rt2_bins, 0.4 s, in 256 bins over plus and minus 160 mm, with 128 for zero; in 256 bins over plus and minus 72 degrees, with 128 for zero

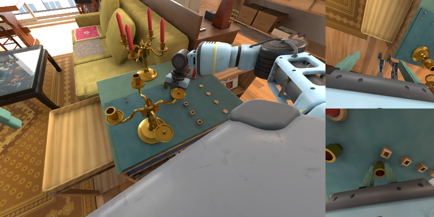R 534 -322 35, -10 17 -98, -86 -52 0, 27. L 473 225 306, 0 0 -100, 0 -100 0, 110. Base. Head -32 54. Camera 198 -39 529, 50 -31 -81, -53 -85 0

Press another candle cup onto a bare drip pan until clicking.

0 128 129 159 128 128 128 215 128 128 128 128 128 128 0 128 128 128 128 128
